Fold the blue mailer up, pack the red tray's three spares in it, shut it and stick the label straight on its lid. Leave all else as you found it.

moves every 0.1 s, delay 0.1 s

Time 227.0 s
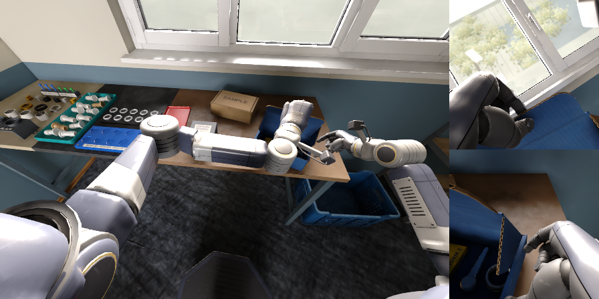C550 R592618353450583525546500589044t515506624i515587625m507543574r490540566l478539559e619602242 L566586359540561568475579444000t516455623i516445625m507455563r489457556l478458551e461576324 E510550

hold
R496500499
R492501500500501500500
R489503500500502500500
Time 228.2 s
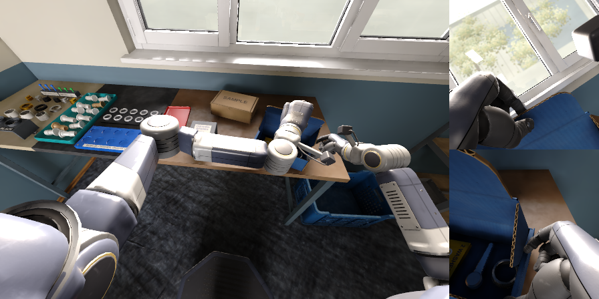C550 R588623353451583527547499588045t517506624i515588625m507543574r490540566l478539559e616606242 L566586359540561568475579444000t516455623i516445625m507455563r489457556l478458551e461576324 E510550

R498510500499498500500
R498510500t497500500i499499500
Rt496501500
hold
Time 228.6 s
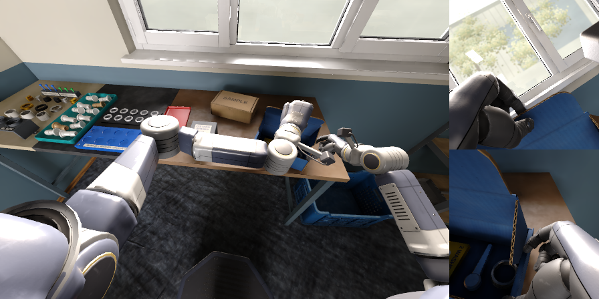C549 R588623354451582528546497589045t518505625i516587625m507543574r490540566l478539559e616606242 L566586359540561568475579444000t516455623i516445625m507455563r489457556l478458551e461576325 E510550

Rt495501500i498500501 Li508537476
Rt494502500
hold
Rt494502499i498500500 L500500502
Rt497503500i500497500
Rt498509500i500491500m500500498r500500498l501500499
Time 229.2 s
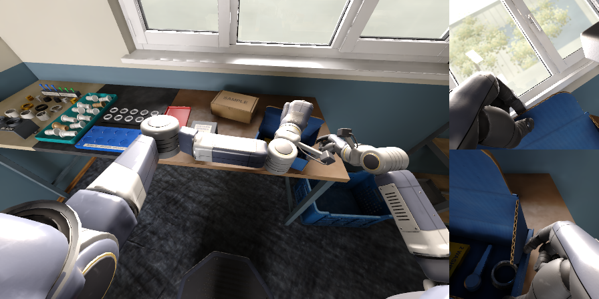C549 R588623354451582529547497588044t518506625i516587626m507543574r490540565l479539559e616606242 L566586360540561568475579444000t516455623i516444625m507455563r489457556l478458551e461576325 E510550

Rt499515499i501485499m500500497r500500497l501500497
Rt498512500i500488500m500500497 L499501501
Rt498510500i500490500m500500497r500500497
Rt497506500i499494500m500500497r500500497l500500498 L499502501502500499500e499497501
Rt497505500i499495500m500500497l500500498 L498503500504501498500e498501500
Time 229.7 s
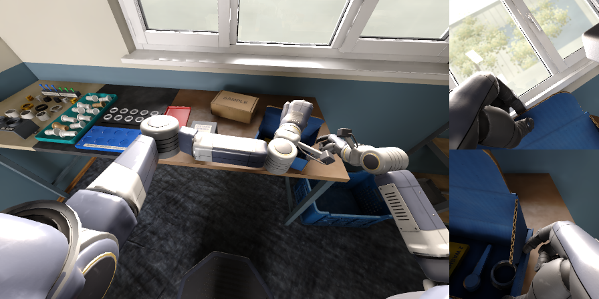C549 R588623354451582529547497588044t518506625i517587625m507543569r490540561l479539555e616606242 L566586360541559570476581446000t516455623i516444625m507455563r489457556l478458551e461576325 E510550

Rt497503500i499496500m500500497r500501498l500501498 L498504498508501496500
Ri499497500m500500499r500501500l500501500 L497506496513501494500
Rt497502500m500500501l500500501 L496508496516501492500t504469481i508538475
Ri499498500m500500503r500500502l500500502 L497508496518501492500e501514496
